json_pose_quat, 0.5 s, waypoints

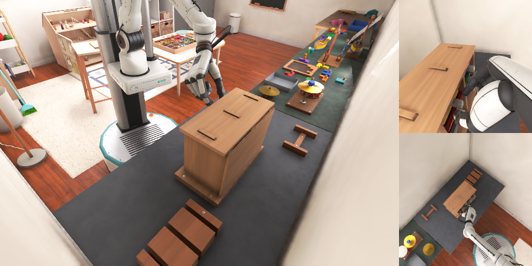R 737 52 212, 59 17 -79, 27 -96 0, 23, tips 21 35 176, 22 96 178, 9 63 95, -14 59 84, -31 58 76. Base. Camera 1220 -413 632, -58 48 -66, 59 81 6
{"arm": {"position": [0.737, 0.052, 0.212], "rotation": [0.046, -0.937, -0.129, -0.322], "gripper": 0.023, "thumb": [0.021, 0.035, 0.176], "index": [0.022, 0.096, 0.178], "middle": [0.009, 0.063, 0.095], "ring": [-0.014, 0.059, 0.084], "little": [-0.031, 0.058, 0.076]}, "base": [0.000, 0.000, 0.000]}

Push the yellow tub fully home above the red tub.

{"arm": {"position": [0.668, 0.032, 0.252], "rotation": [0.045, -0.937, -0.128, -0.322], "gripper": 0.037, "thumb": [0.022, 0.026, 0.176], "index": [0.021, 0.106, 0.178], "middle": [0.009, 0.062, 0.105], "ring": [-0.014, 0.057, 0.094], "little": [-0.030, 0.056, 0.082]}}
